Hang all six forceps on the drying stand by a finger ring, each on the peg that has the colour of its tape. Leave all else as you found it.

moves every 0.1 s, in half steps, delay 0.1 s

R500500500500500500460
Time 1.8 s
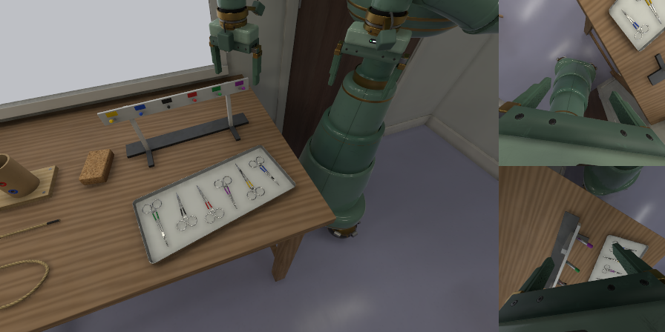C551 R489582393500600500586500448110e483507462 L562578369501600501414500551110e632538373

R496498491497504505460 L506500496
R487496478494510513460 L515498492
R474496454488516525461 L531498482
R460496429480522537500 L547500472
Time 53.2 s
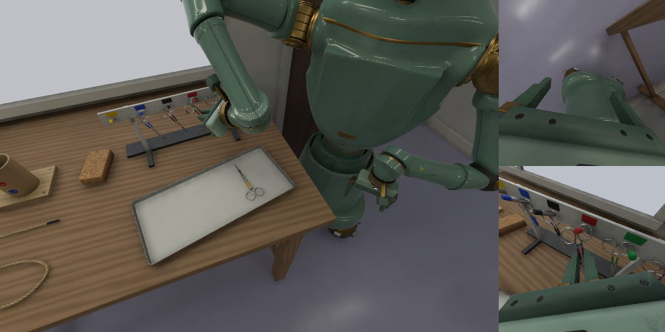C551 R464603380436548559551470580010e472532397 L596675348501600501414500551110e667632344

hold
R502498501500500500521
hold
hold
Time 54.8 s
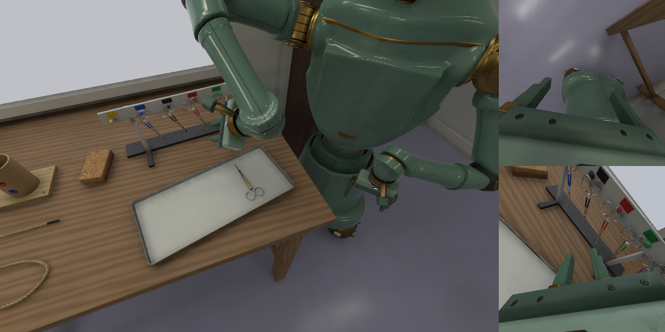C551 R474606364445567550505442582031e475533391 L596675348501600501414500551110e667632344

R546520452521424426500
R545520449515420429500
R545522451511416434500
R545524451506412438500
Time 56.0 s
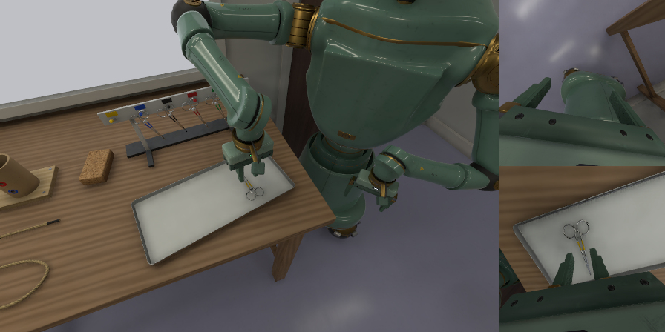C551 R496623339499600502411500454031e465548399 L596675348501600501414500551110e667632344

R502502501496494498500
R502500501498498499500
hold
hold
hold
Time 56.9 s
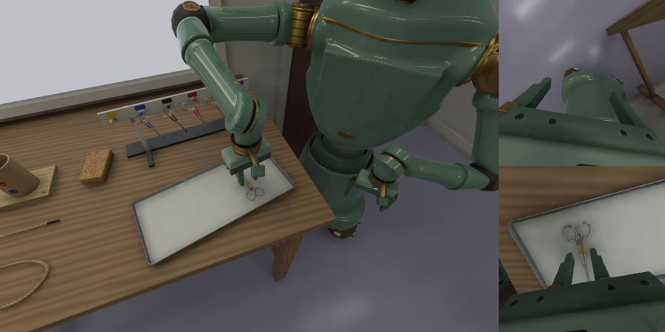C551 R495628339500600501413500451031e464551400 L596675348501600501414500551110e667632344

R500514500
hold
hold
R502500501500500500469
hold
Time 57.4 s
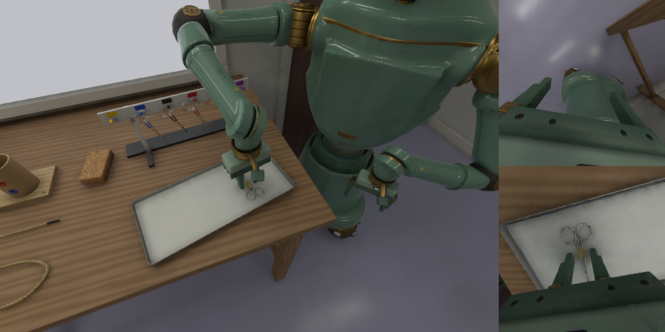C551 R495630339500600501413500451031e464553399 L596675348501600501414500551110e667632344

hold
hold
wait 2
R500490500
R497476501499502502500
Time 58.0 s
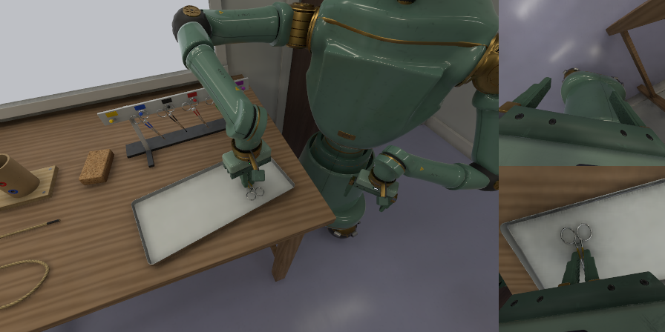C551 R496630339500600501413501451010e464553399 L596675348501600501414500551110e667632344

R487452503503510504500
R474430503506522510500
R446410505513544520500
R423404506516564530500
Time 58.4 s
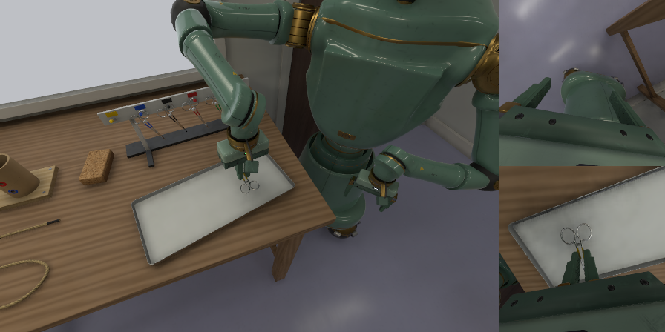C551 R491619339496600504408497461010e464548401 L596675348501600501414500551110e667632344

R402414509515580541500
R388430509514590552500
R384454509509592558500
R384470509503590566500
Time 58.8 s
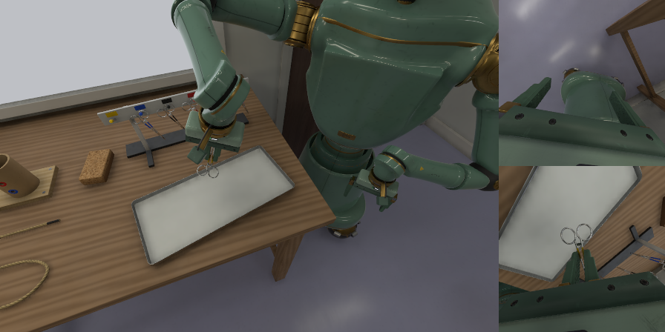C551 R471603341475594524406470516010e470536398 L596675348501600501414500551110e667632344

R381478510496584572500
R381480510491580576500e525514454
R380482512486576582500e518532455 Le500500500
R383484511482568585500
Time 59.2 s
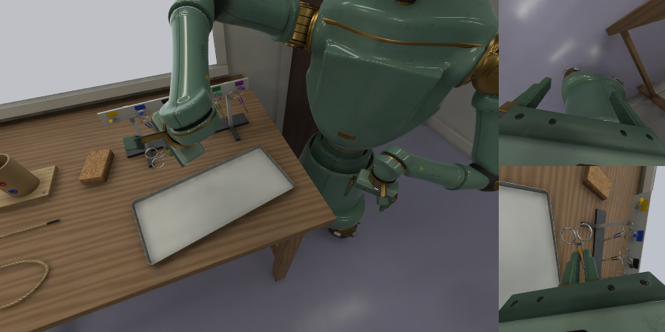C551 R447599343452576545456435562010e476534389 L596676349501600501414500551110e667632344

R387482516475560590500
R398486521472554593500
R417490524473542587500
R440492522475532577500
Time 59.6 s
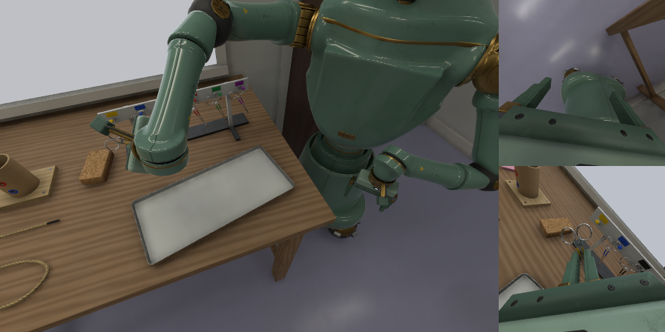C551 R423596348434544561535446577010e479546379 L596676348501600501414500551110e667632344

R467494517481520556500
R488496510488510534500
R497498505494504517500
R500500504498502508500
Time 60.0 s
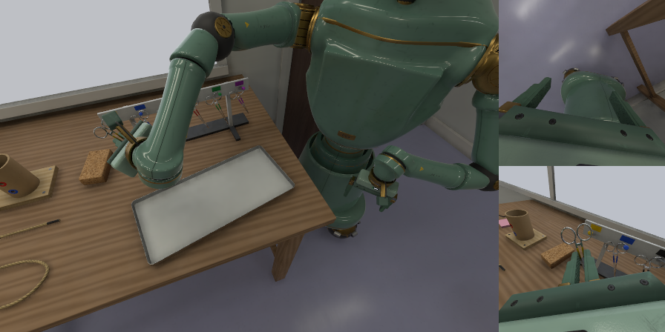C551 R418595350430531564555466576010e479550378 L596675348501600501414500551110e667632344

R501500503
hold
R500498500
hold
hold
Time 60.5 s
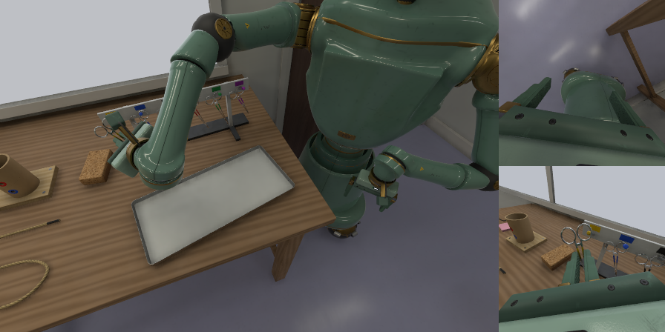C551 R418595351430529565556467576010e480550377 L596675348501600501414500551110e667632344

R496502507
R493506514
R487514527498500499500
R484520537
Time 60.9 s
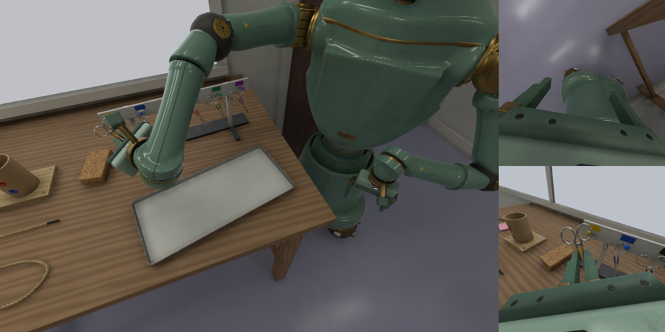C551 R417596352430529565556467576010e479550378 L596675348501600501414500551110e667632344

R483526543
R484528541
R488526532
R493518519
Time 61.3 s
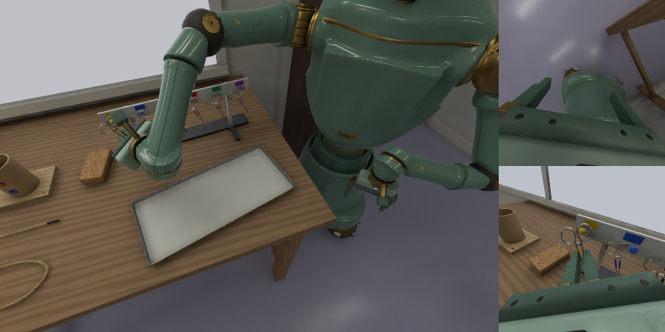C551 R414602361430530565556467576010e474550384 L596675348501600501414500551110e667632344

R497508510
R500502504
hold
hold
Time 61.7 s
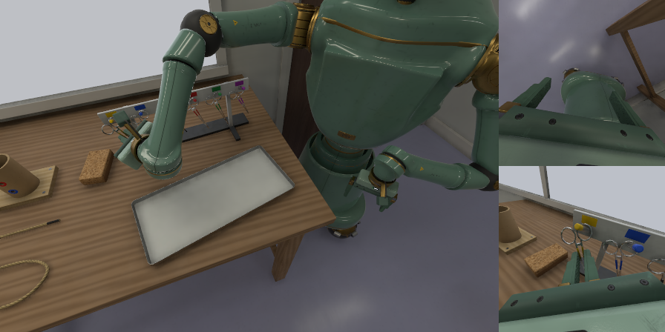C551 R413604362430530565556467576010e472551386 L596675348501600501414500551110e667632344

R500498500500500500521
hold
hold
hold
R509500482
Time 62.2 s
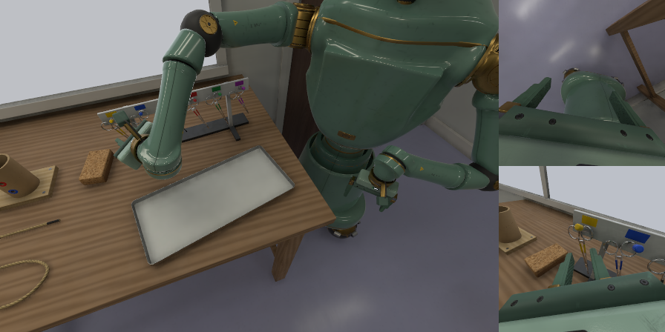C551 R413604362430530565556467576031e472551386 L596675348501600501414500551110e667632344

R524500447
R536498419
R540498410
R529498432
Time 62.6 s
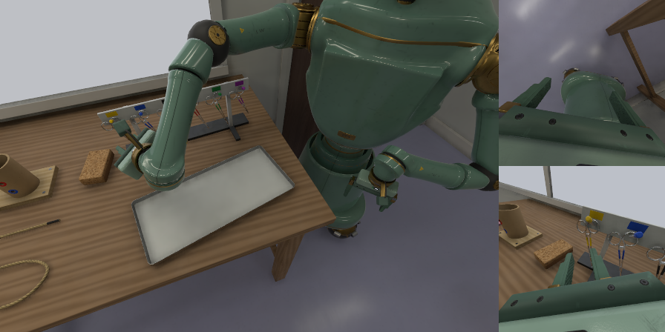C551 R417604353430530565556467576031e478555378 L596675348501600501414500551110e667632344

R515500470
R503498495
R499498502
hold
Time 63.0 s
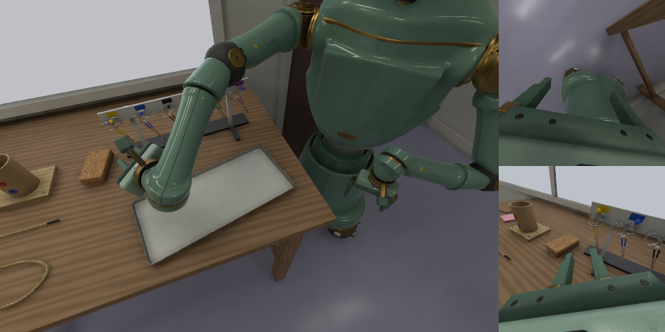C551 R421604344430530565556467576031e485561371 L596675348501600501414500551110e667632344

hold
hold
hold
hold
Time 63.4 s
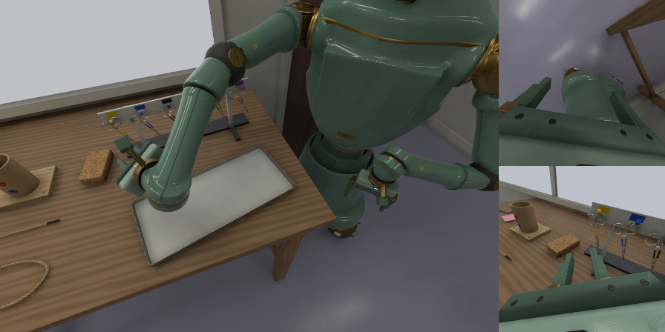C551 R420604344430530565556467576031e485561371 L596675348501600501414500551110e667632344

hold
hold
hold
hold
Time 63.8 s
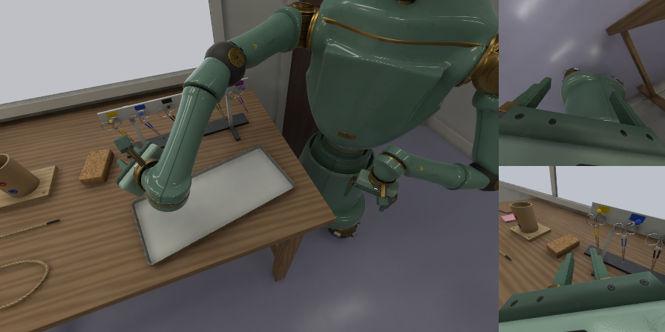C551 R420604344430530565556467576031e485561371 L596675348501600501414500551110e667632344

done
